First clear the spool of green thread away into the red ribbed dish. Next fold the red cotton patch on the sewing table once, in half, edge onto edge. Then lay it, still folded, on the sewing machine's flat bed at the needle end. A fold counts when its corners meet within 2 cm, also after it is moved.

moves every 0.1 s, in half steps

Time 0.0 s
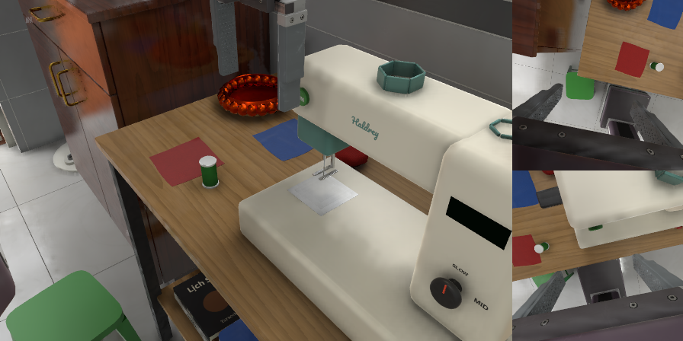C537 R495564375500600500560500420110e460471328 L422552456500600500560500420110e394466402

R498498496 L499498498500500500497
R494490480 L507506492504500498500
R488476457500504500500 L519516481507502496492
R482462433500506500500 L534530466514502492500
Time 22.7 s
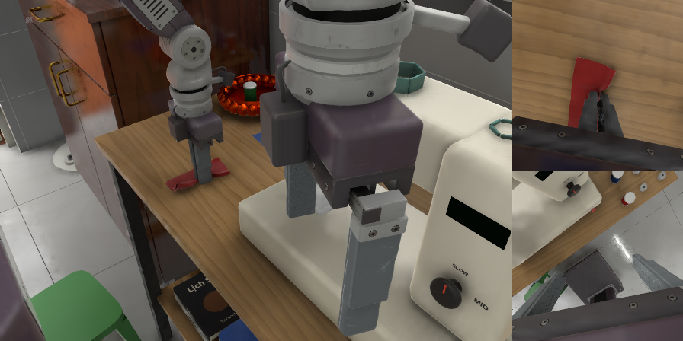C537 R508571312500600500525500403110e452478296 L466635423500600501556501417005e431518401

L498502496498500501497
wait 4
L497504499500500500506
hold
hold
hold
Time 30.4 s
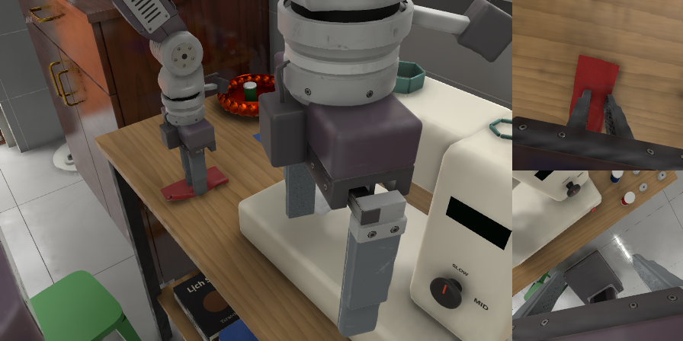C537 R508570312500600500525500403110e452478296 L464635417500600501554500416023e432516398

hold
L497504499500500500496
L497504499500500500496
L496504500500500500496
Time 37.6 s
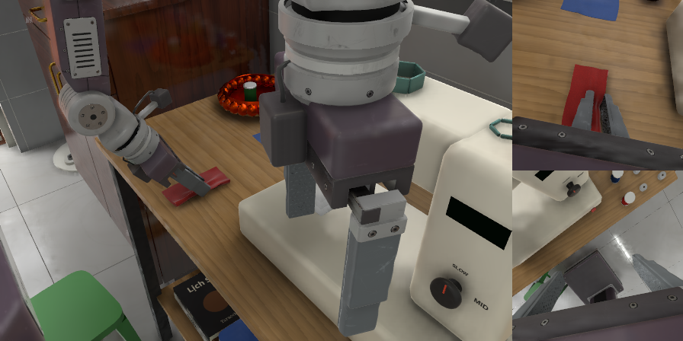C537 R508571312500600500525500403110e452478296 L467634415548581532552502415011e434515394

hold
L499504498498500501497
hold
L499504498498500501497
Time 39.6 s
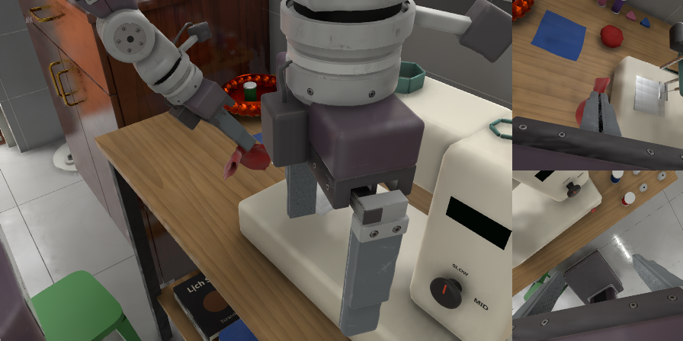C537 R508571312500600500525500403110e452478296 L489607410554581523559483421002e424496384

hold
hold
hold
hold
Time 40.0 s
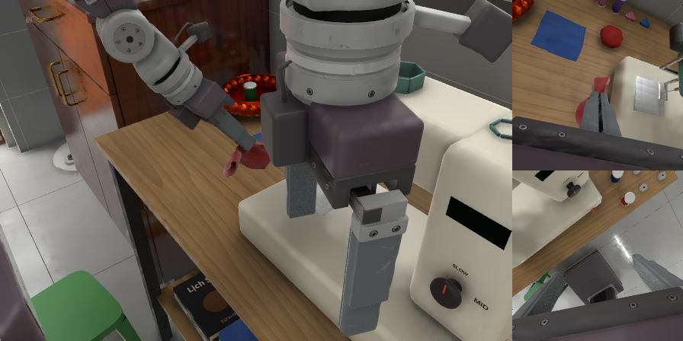C537 R508571312500600500525500403110e452478296 L489607411554581523559483421002e424496384

hold
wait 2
L513506482
L529514466504500503500
L536514458507500505500
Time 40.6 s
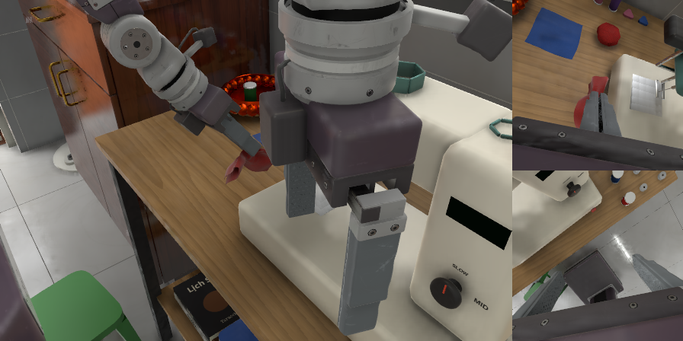C537 R508570313500600500525500403110e452478296 L491608408554581523559483421002e426498382

L535512459510500506500
L528508464514500509500
L521506468517500511500
L516504471519500515500
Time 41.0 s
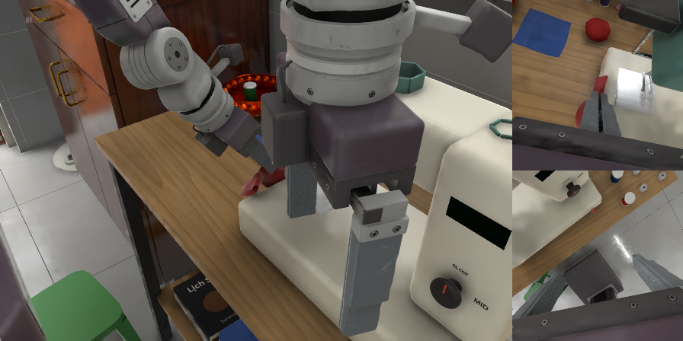C537 R508571312500600500525500403110e452478296 L499611399549581532559496420002e432502373

L514504476520500516500
L513504477522500515500
L513504477525500516500
L513504477524500519500
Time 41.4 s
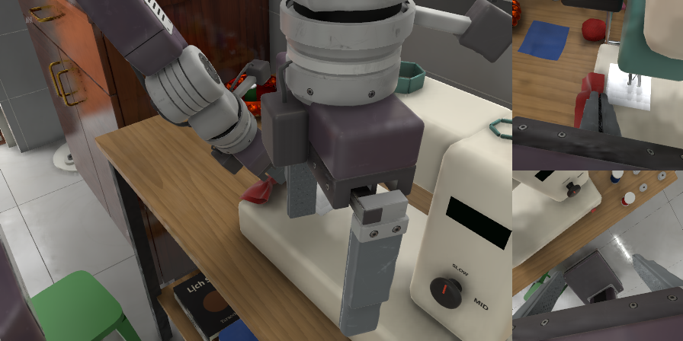C537 R508571312500600500525500403110e452478296 L503612394539580545559516421002e436508364

L513504477520500516500
L514504476519500515500
L516502475518500513500
L516502475517500511500
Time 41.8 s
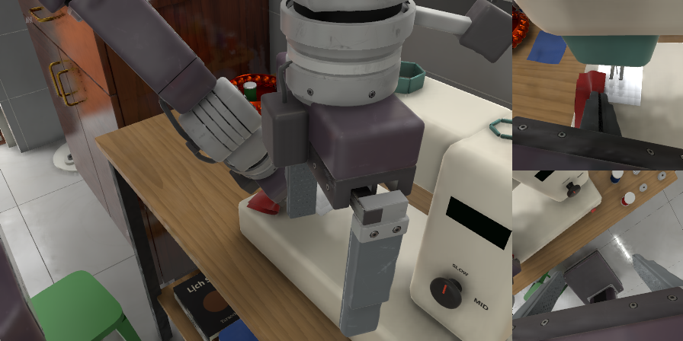C537 R508571312500600500525500403110e452478296 L507614389529577557556535424002e441517357

L516502475514500509500
L511500483510500506500
L502498492
hold
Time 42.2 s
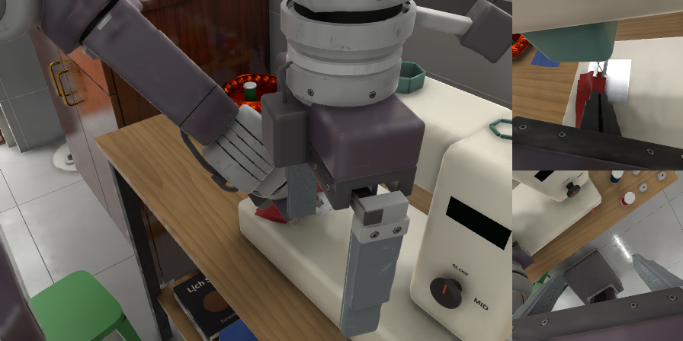C537 R508571312500600500525500403110e452478296 L509614385525574563554543428002e443524352

L498498501
hold
hold
L498498501500500500512
hold
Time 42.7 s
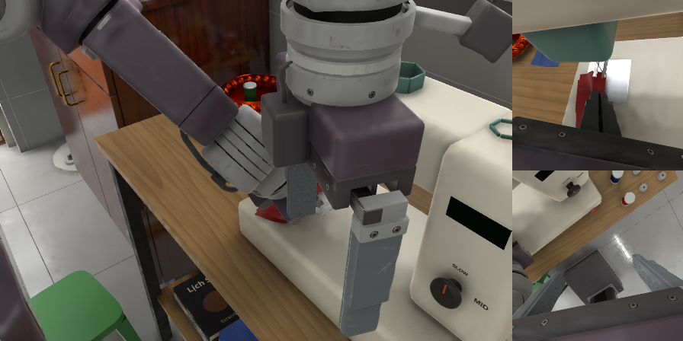C537 R508571312500600500525500403110e452478296 L509614385525574562554543427002e443524352

hold
hold
L497498499
L493482490497500499500
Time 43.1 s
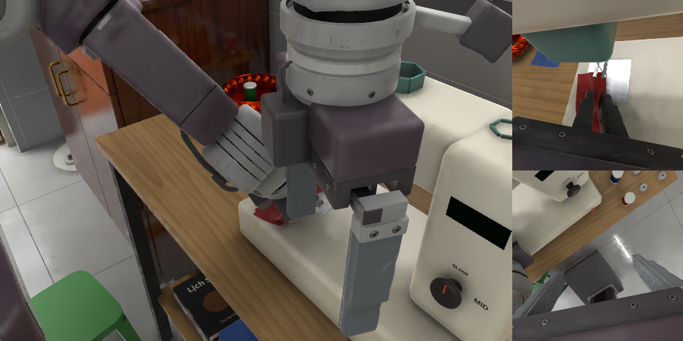C537 R508571312500600500525500403110e452478296 L509614385525574562554543427014e443524352

L488460477495500496512
L470446470488500491500
L450442475482500487515
L433444490477500483500
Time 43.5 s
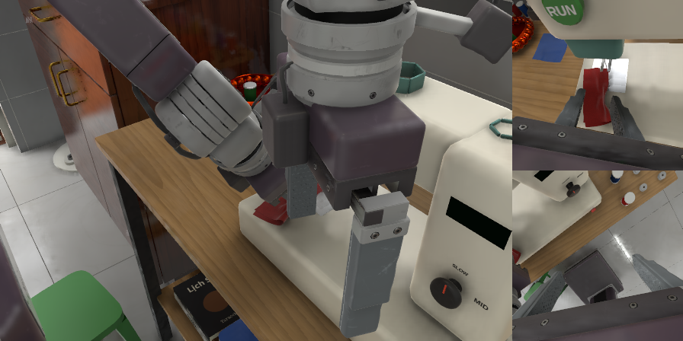C537 R508571312500600500525500403110e452478296 L504604380530577556556533424041e436510352

R496498502 L424452507473500480515
L422466528471498479500
L424478548469498480515
L433488552473500483500
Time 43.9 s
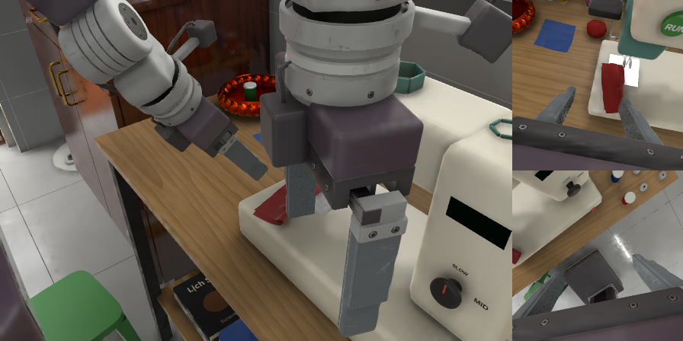C537 R508571312500600500525500403110e452478296 L487596386544581538559505419071e421491361

L446496547479500486500
L455498543483498489500
L458496541483498489509
L458496541484500488500
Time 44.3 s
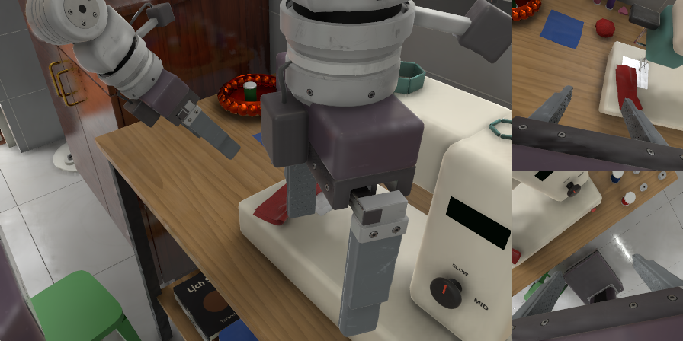C537 R508571312500600500525500403110e452478296 L477595396552581527559489420080e412485371

L463498533486500491500
L478500519493500495500
hold
hold
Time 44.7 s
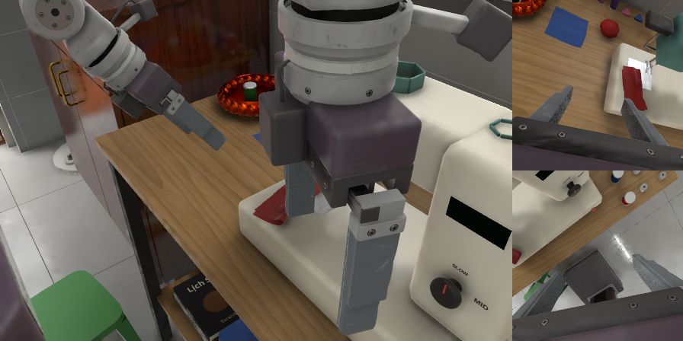C537 R508571313500600500525500403110e452478296 L474595399555581523559483421080e409484375

L502498499500500500500
hold
hold
L497498499
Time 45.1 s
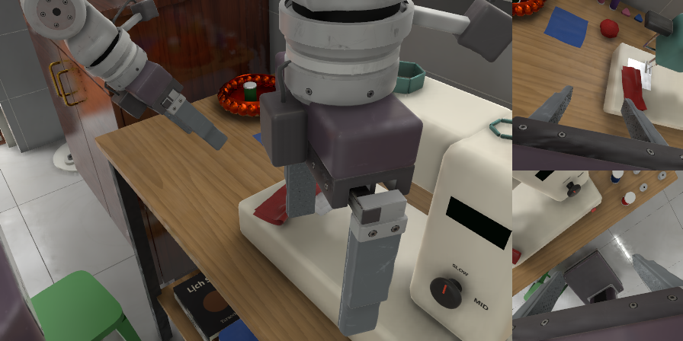C537 R508571313500600500525500403110e452478296 L474595399554581523559483421080e409484375

hold
hold
hold
hold
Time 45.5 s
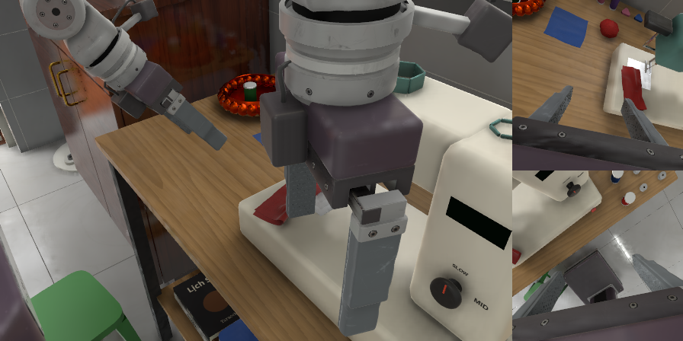C537 R508571313500600500525500403110e452478296 L474595399554581523559483421080e409483375

hold
hold
hold
hold
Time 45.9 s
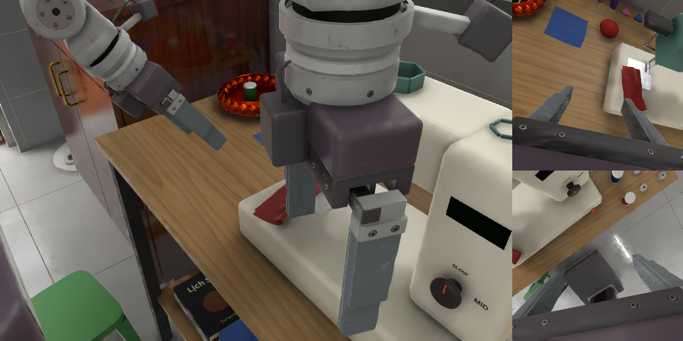C537 R508571313500600500525500403110e452478296 L474595399554581523559483421080e409483375

done
